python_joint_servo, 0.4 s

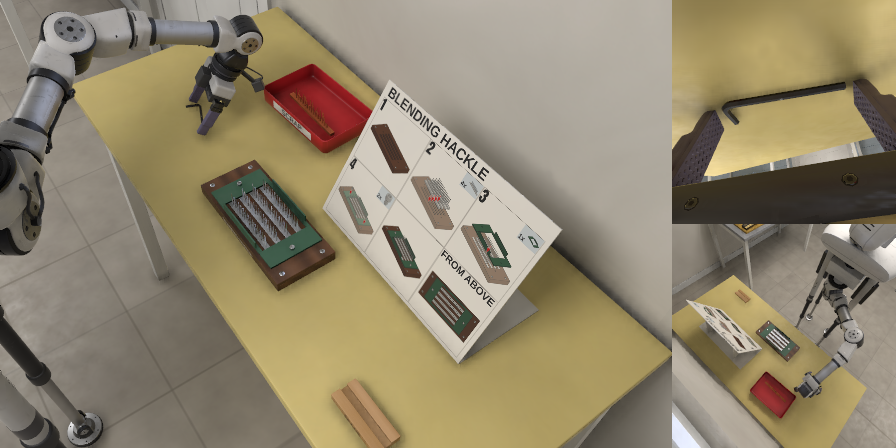R joints -54 104 118 70 72 104 10, 699 287 16, -54 18 -82, -32 -95 0, 105. Torso joints 557. Base. Camera 298 -818 1008, 37 51 -78, 81 -58 0
arm.servo_j([-0.935, 1.813, 2.053, 1.216, 1.257, 1.822, 0.167])
arm.gripper.move(0.105)
torso.move(0.557)
base.move(0.000, 0.000, 0.000)

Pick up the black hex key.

arm.servo_j([-0.934, 1.811, 2.053, 1.214, 1.258, 1.821, 0.168])
arm.gripper.move(0.075)
